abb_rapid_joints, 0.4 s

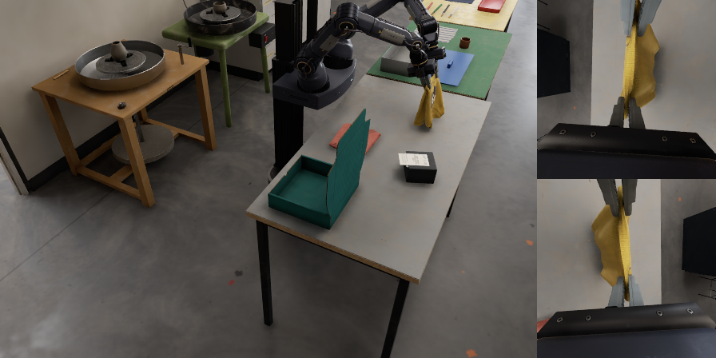R joints -4 38 17 86 -36 43 -58, 593 -80 215, 37 19 -91, 93 3 38, 7. L joints 7 48 45 84 -63 56 -36, 593 38 213, 37 -16 -91, -93 -2 -38, 7. Torso joints 533. Base. Camera 956 -1960 1221, -42 64 -65, 85 52 -4
T_ROB_R: MoveAbsJ [-3.8,38.0,17.1,86.1,-36.1,43.3,-58.1], vmax, fine, tool0;
T_ROB_R: g_MoveTo 7.1;
T_ROB_L: MoveAbsJ [7.0,48.3,44.9,83.9,-63.3,56.4,-36.0], vmax, fine, tool0;
T_ROB_L: g_MoveTo 7.0;
Set_torso [532.9];
Set_base [0.0,0.0,0.0];

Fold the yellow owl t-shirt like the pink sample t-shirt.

T_ROB_R: MoveAbsJ [-6.8,33.8,11.7,98.6,-43.0,30.5,-49.5], vmax, fine, tool0;
T_ROB_R: g_MoveTo 5.4;
T_ROB_L: MoveAbsJ [7.3,44.2,41.4,96.0,-71.1,46.8,-24.7], vmax, fine, tool0;
T_ROB_L: g_MoveTo 6.1;
